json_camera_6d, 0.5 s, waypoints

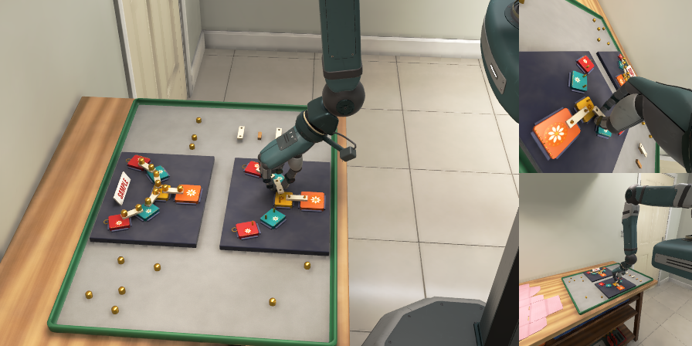R 37 22 1348, -2 64 77, -98 15 -15, 1, tips 15 35 124, 16 58 126, 6 44 67. Base. Camera 945, -1 -75 -66
{"arm": {"position": [0.037, 0.022, 1.348], "rotation": [0.207, 0.756, -0.621, -0.978, 0.147, -0.147], "gripper": 0.001, "thumb": [0.015, 0.035, 0.124], "index": [0.016, 0.058, 0.126], "middle": [0.006, 0.044, 0.067]}, "base": [0.000, 0.000, 0.000]}

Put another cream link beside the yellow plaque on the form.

{"arm": {"position": [0.037, 0.022, 1.348], "rotation": [0.208, 0.755, -0.621, -0.978, 0.147, -0.149], "gripper": 0.006, "thumb": [0.015, 0.031, 0.124], "index": [0.016, 0.061, 0.126], "middle": [0.006, 0.044, 0.066]}, "base": [0.000, 0.000, 0.000]}
